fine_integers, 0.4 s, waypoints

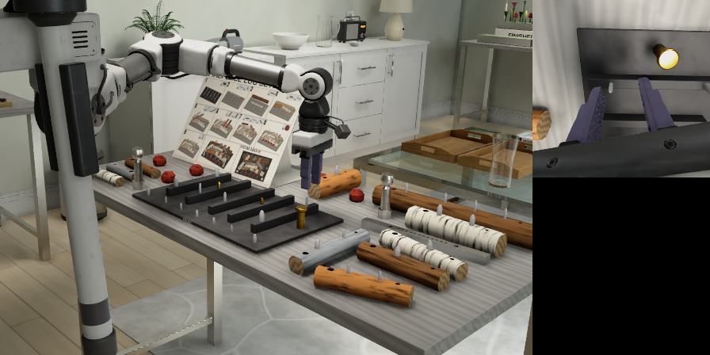R 718 -217 105, 0 0 -100, -99 -10 0, 38. Base. Camera -482 -1009 565, 76 58 -30, 61 -79 2
71824,-21741,10542,23316,-21033,-52,3817,0,0,0

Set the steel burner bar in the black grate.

71837,-21796,10500,23318,-21041,-74,3817,3239,-6431,-562
